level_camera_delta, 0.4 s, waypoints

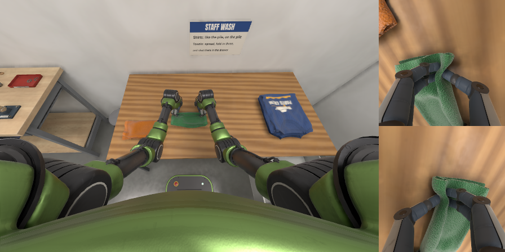R 88 823 525, 7 98 -17, 39 -18 -90, 8, tips 0 -10 140, 12 14 143, -12 15 144. L -97 823 528, -8 98 -17, 41 18 89, 2, tips 0 8 139, 12 -11 142, -12 -12 143. Base. Head 0 63. Camera 1663, 0 89 45, 100 0 0

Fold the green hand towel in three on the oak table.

R501501495495500498492t500501502i500497501m500497500 L498501495495500503513t500510506i500494504m500495504 B500500500
